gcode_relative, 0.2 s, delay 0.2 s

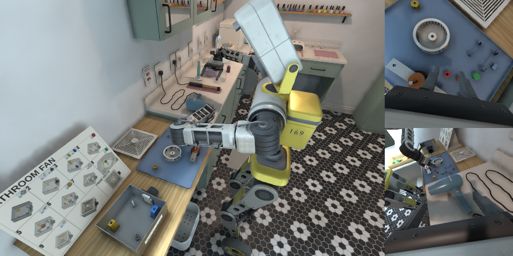R 442 -464 241, 14 81 -57, 98 -17 0, 110. L 407 -5 59, 43 25 -86, 50 -87 0, 45. Base. Camera 101 685 773, 29 -71 -64, -93 -38 0

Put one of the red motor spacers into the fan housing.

T2 G91 G1 X0.2 Y-0.1 Z-0.4
